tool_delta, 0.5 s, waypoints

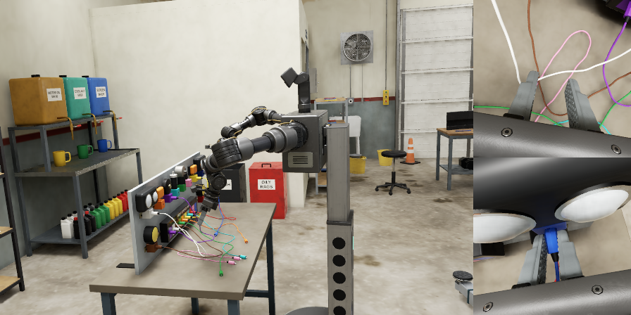R -219 527 2538, -59 80 13, 20 0 98, 15. L -195 602 1804, -42 91 3, 7 0 100, 33. Base. Camera 1584, -1 17 98, 100 5 0

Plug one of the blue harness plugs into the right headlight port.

R498500499500500500512 L499500499500500500500
